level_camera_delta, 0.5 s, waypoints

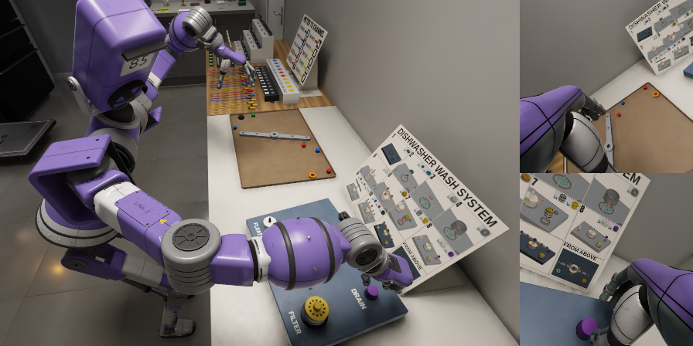R 278 617 305, 0 100 5, 100 0 -4, 40, tips 15 19 125, 24 74 126, 6 73 126, -10 40 63. L -86 397 915, 0 100 0, -99 0 -16, 96, tips 15 12 123, 21 -106 124, 4 -106 125, -13 -107 122. Base. Camera 730, 0 66 75, 100 1 0

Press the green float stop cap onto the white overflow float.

R500491500500500500501t500500500i500500500m500500500r500500503 L500500500r500511500 B500500500
